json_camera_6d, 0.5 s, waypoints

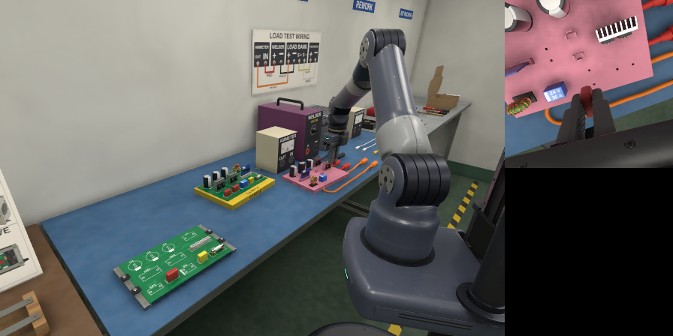R 331 -32 1178, -1 91 41, 77 -26 58, 12. Base. Camera 540, 1 -91 -41
{"arm": {"position": [0.331, -0.032, 1.178], "rotation": [-0.633, -0.324, 0.703, 0.775, -0.259, 0.577], "gripper": 0.012}, "base": [0.000, 0.000, 0.000]}

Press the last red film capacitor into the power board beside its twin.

{"arm": {"position": [0.255, -0.025, 1.092], "rotation": [-0.463, -0.369, 0.806, 0.886, -0.181, 0.426], "gripper": 0.000}, "base": [0.000, 0.000, 0.000]}
